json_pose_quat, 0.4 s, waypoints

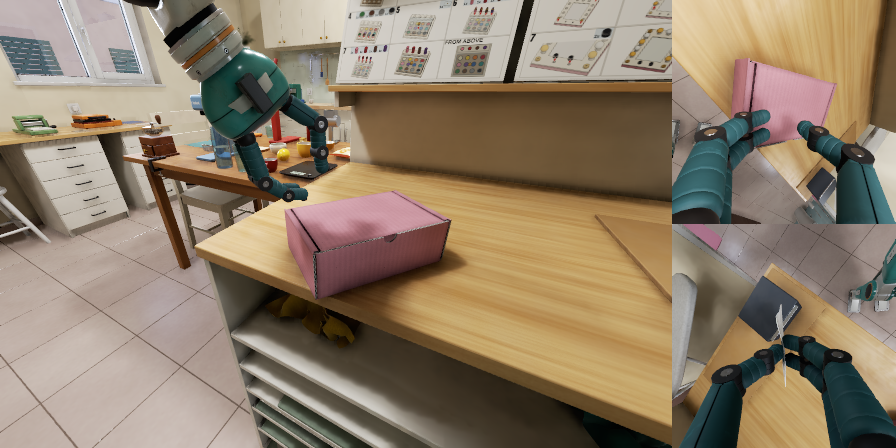R 281 -443 1038, -32 -26 -91, -3 96 -27, 0, tips 0 -8 145, 12 5 146, -12 6 146. L 520 -57 968, 20 -53 -82, 29 -77 57, 29, tips 0 24 146, 12 -23 147, -12 -23 147. Base. Head -13 28. Camera 197 -21 1067, 86 -20 -47, -23 -97 0
{"right": {"position": [0.281, -0.443, 1.038], "rotation": [0.163, -0.006, -0.977, 0.137], "gripper": 0.000, "thumb": [0.000, -0.008, 0.145], "index": [0.012, 0.005, 0.146], "middle": [-0.012, 0.006, 0.146]}, "left": {"position": [0.520, -0.057, 0.968], "rotation": [0.293, 0.939, 0.174, 0.053], "gripper": 0.029, "thumb": [0.000, 0.024, 0.146], "index": [0.012, -0.023, 0.147], "middle": [-0.012, -0.023, 0.147]}, "base": [0.000, 0.000, 0.000], "head": [-0.228, 0.488]}

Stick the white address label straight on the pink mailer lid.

{"right": {"position": [0.332, -0.402, 1.042], "rotation": [0.151, 0.294, -0.944, -0.012], "thumb": [0.000, 0.000, 0.142], "index": [0.012, 0.000, 0.144], "middle": [-0.012, 0.001, 0.144]}, "left": {"position": [0.521, -0.057, 0.968], "rotation": [0.300, 0.937, 0.171, 0.054]}, "head": [-0.227, 0.488]}
